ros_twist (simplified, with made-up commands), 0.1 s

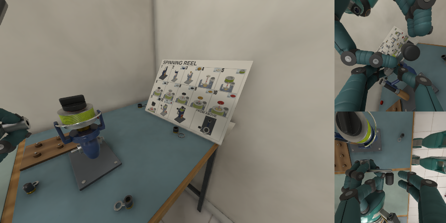R 383 24 201, -3 0 -100, -100 0 3, 37, tips 0 -29 145, 12 25 146, -12 25 146. L 436 -4 179, -1 -100 1, -56 0 -83, 7, tips 0 12 144, 12 -11 145, -12 -12 146. Base. Head -46 26. Camera 172 -66 274, 63 -65 -43, -72 -70 0

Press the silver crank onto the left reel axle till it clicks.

right_twist: {linear: {x: -0.005, y: -0.020, z: 0.185}, angular: {x: 0.00, y: 0.00, z: 0.00}}
right_gripper: {position: 0.035}
right_thumb: {thumb_x: 0.000, thumb_y: 0.021, thumb_z: -0.001}
right_index: {index_x: 0.000, index_y: 0.000, index_z: 0.000}
right_middle: {middle_x: 0.000, middle_y: 0.000, middle_z: 0.000}
left_twist: {linear: {x: 0.000, y: -0.004, z: -0.002}, angular: {x: 0.00, y: 0.02, z: -0.03}}
left_gripper: {position: 0.000}
left_thumb: {thumb_x: 0.000, thumb_y: 0.019, thumb_z: 0.019}
left_index: {index_x: 0.000, index_y: -0.016, index_z: 0.017}
left_middle: {middle_x: 0.000, middle_y: -0.017, middle_z: 0.009}
cmd_vel: {linear: {x: 0.000, y: 0.000}, angular: {z: 0.00}}
head: {pan: 0.00, tilt: 0.00}
